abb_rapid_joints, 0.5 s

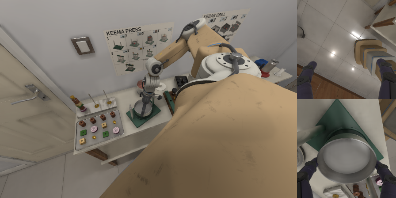R joints 87 68 -124 119 -45 -22 15, 301 -370 80, 18 9 -98, -46 89 0, 114, tips 0 -65 147, 0 65 148. L joints -23 140 16 110 -56 36 -130, 346 417 345, 0 0 -100, 0 -100 0, 126, tips 0 75 146, 0 -74 147. Torso joints 647. Base. Head -56 52. Camera 56 -63 660, 34 -51 -79, -83 -56 0
T_ROB_R: MoveAbsJ [87.0,68.1,-124.0,119.3,-45.1,-21.8,14.8], vmax, fine, tool0;
T_ROB_R: g_MoveTo 113.7;
T_ROB_R: Set_thumb [0.0,-65.3,146.9];
T_ROB_R: Set_index [0.0,65.0,147.6];
T_ROB_L: MoveAbsJ [-23.5,140.4,16.4,109.9,-56.4,36.1,-130.5], vmax, fine, tool0;
T_ROB_L: g_MoveTo 126.1;
T_ROB_L: Set_thumb [0.0,74.6,146.0];
T_ROB_L: Set_index [0.0,-74.1,146.5];
Set_torso [647.2];
Set_base [0.0,0.0,0.0];
Set_head [-56.2,51.7];

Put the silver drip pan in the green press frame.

T_ROB_R: MoveAbsJ [84.7,67.5,-124.3,117.6,-42.3,-22.2,12.6], vmax, fine, tool0;
T_ROB_R: g_MoveTo 98.8;
T_ROB_R: Set_thumb [0.0,-47.8,149.3];
T_ROB_R: Set_index [0.0,38.3,150.0];
T_ROB_L: MoveAbsJ [-23.4,140.3,16.4,110.0,-56.4,36.0,-130.4], vmax, fine, tool0;
Set_base [0.1,0.2,0.0];
